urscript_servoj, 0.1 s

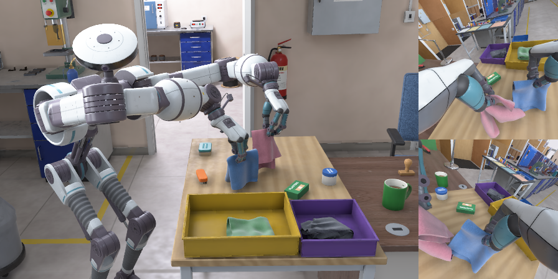R joints 145 13 -101 110 66 -83 121, 684 183 133, 6 20 -98, 96 -27 0, 1, tips 23 38 154, 29 61 154, 5 59 154. L joints 142 78 -95 112 96 -59 27, 704 353 183, -6 -26 -96, -98 22 0, 0, tips 23 -39 153, 31 -58 154, 6 -55 152. Torso joints 280. Base. Camera 1523 -931 757, -62 69 -37, 75 66 -3
servoj([2.5222, 0.2264, -1.7632, 1.9275, 1.1511, -1.4529, 2.1047]) # right
rq_move(252) # right
set_thumb([0.023, 0.038, 0.154]) # right
set_index([0.029, 0.061, 0.154]) # right
set_middle([0.005, 0.059, 0.154]) # right
servoj([2.4764, 1.3612, -1.6543, 1.9522, 1.6703, -1.0305, 0.4749]) # left
rq_move(255) # left
set_thumb([0.023, -0.039, 0.153]) # left
set_index([0.031, -0.058, 0.154]) # left
set_middle([0.006, -0.055, 0.152]) # left
set_torso([0.280])
set_base([0.000, 0.000, 0.0000])

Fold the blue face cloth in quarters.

servoj([2.5049, 0.2279, -1.7786, 1.8838, 1.1338, -1.4397, 2.0592]) # right
rq_move(255) # right
set_thumb([0.025, 0.071, 0.142]) # right
set_index([0.028, 0.042, 0.146]) # right
set_middle([0.007, 0.052, 0.150]) # right
servoj([2.4663, 1.3502, -1.6550, 1.9410, 1.6382, -1.0136, 0.5144]) # left
set_thumb([0.025, -0.068, 0.143]) # left
set_index([0.029, -0.043, 0.146]) # left
set_middle([0.007, -0.051, 0.149]) # left
set_base([0.000, 0.000, 0.0001])
